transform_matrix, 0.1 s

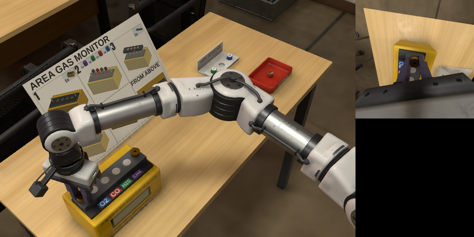R 787 275 141, 1 0 -100, 94 33 1, 23. Base. Camera 275 502 925, 45 -51 -73, -77 -63 -4
matrix: -0.330 0.944 0.006 0.787 0.944 0.330 0.005 0.275 0.002 0.008 -1.000 0.141; gripper: 0.023
base: 0.000 0.000 0.000

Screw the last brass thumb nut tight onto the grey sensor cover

matrix: 0.169 0.986 0.003 0.787 0.986 -0.169 0.008 0.275 0.009 0.002 -1.000 0.142; gripper: 0.038
